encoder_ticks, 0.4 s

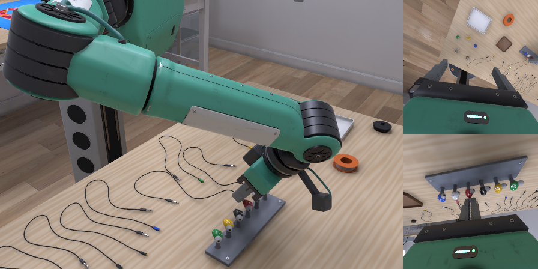R joints 106 65 -125 94 -61 93 -137, 469 -431 55, -51 19 -84, -34 -94 0, 4. L joints 116 17 -87 95 -64 97 -99, 501 -12 337, 0 0 -100, 0 -100 0, 110. Torso joints 561. Camera 572 -994 525, -26 81 -52, 95 31 0
3257,2783,624,3118,1355,3106,484,4,3365,2242,1055,3134,1315,3157,918,110,561

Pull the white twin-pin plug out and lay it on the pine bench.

3266,2799,626,3144,1348,3105,498,0,3366,2242,1055,3135,1315,3157,919,110,561
